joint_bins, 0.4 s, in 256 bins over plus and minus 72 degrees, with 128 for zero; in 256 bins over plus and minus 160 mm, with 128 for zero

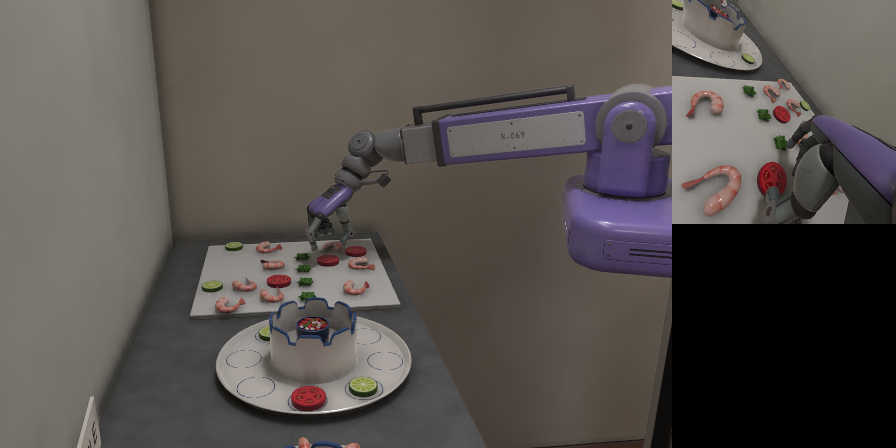R joints 11 80 54 36 -64 -72, 628 -6 57, 0 1 -100, 66 75 1, 35, tips 15 10 113, 15 85 114, 7 37 87, -9 31 78, -18 32 70. Torso joints 703. Base. Camera 244 1231 532, 27 -91 -31, -96 -28 -1

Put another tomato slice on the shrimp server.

129 127 133 128 129 127 97 128 128 128 128 128 128 128 128 128 128 128 128 128 128 128 128 128 128 128
